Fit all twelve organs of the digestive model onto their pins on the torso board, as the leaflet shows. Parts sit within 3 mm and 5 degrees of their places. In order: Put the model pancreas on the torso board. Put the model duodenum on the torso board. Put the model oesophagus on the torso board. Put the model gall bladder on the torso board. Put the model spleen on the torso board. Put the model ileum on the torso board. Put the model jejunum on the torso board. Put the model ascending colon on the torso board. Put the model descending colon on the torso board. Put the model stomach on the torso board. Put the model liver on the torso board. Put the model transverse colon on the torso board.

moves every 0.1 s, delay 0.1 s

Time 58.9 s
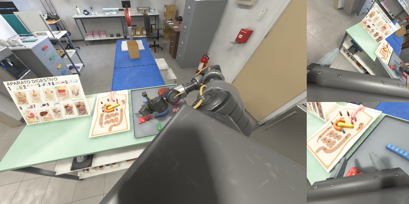C549 R480646358436569534547500588068e581581366 L371572202464563569571471564110e424531099 E450549

R545500466500483500500
R544500466500483499500
R544501467499483499500
R537501472499486500500
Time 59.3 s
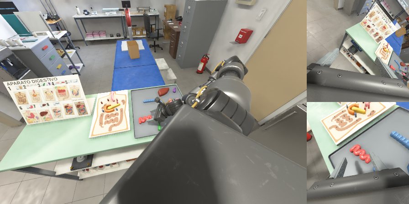C549 R499645344430569517524500597068e596568361 L371572202464563569571471564110e424531099 E450549

R530503478500489500500
R519508486500493500500
R510511493500496500500
R504509497
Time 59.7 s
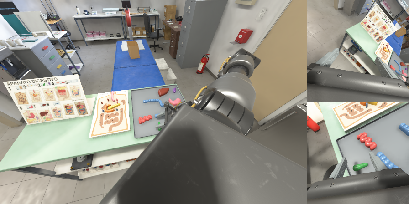C549 R510647336428570507510500600068e601559359 L371572202464563569571471564110e424531099 E450549

hold
hold
hold
R501509499500500500497
R502518499500499500497
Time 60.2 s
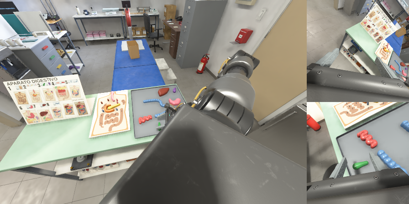C549 R510649336428570506509500600068e601560358 L371572202464563569571471564110e424531099 E450549

R502522499
R501519500
R500515500
R500510500
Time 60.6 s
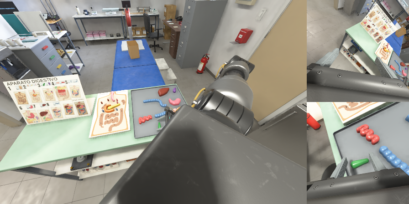C549 R511657335428569506508500600065e600567358 L371572202464563569571471564110e424531099 E450549

R500505500
hold
hold
R500500500500500500460
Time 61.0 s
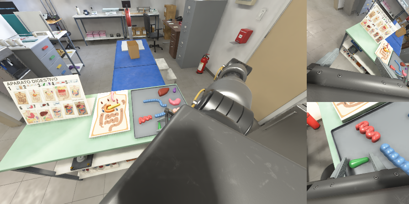C549 R511660335428570506508500600065e599569358 L371572202464563569571471564110e424531099 E450549

R500500500500500500460
R500500500500500500460
R500500500500500500460
R500500500500500500490
R500500500500500500490
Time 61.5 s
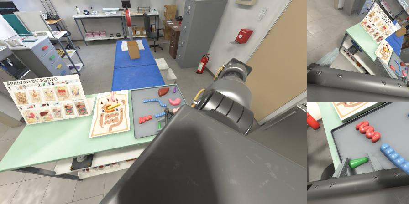C549 R511660335428570506508500600058e599569358 L371572202464563569571471564110e424531099 E450549

R500500500500500500490
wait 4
R500489500
R498477501
R488468505500501500500
R475466510499503500500
